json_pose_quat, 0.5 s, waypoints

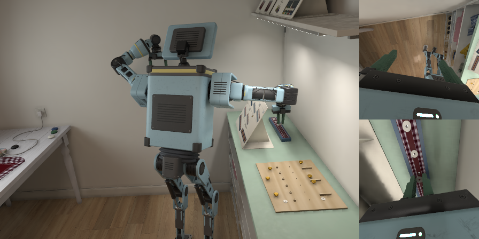R 441 -505 869, -1 0 -100, 35 -94 -1, 17. L 380 338 1248, 0 0 -100, 0 -100 0, 110. Base. Camera -1418 -678 1670, 83 41 -37, 41 -91 -10
{"right": {"position": [0.441, -0.505, 0.869], "rotation": [0.003, -0.984, -0.179, 0.003], "gripper": 0.017}, "left": {"position": [0.380, 0.338, 1.248], "rotation": [0.002, -1.000, 0.000, -0.002], "gripper": 0.110}, "base": [0.000, 0.000, 0.000]}

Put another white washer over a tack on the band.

{"right": {"position": [0.444, -0.503, 0.860], "rotation": [0.003, -0.983, -0.181, 0.002], "gripper": 0.013}, "left": {"position": [0.379, 0.338, 1.249]}}
